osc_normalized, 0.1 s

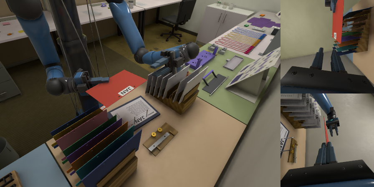R 421 -102 247, 64 75 13, -18 -2 98, 4. L 569 38 321, -8 -99 -9, 34 6 -94, 26. Base. Camera 869 -364 656, -50 53 -68, 70 72 5

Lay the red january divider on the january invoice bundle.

[-0.010, 0.111, -0.040, -0.010, 0.074, -0.055, 1.00, -0.004, -0.011, -0.027, 0.051, 0.031, 0.030, 0.45, 0.000, 0.000, 0.000]
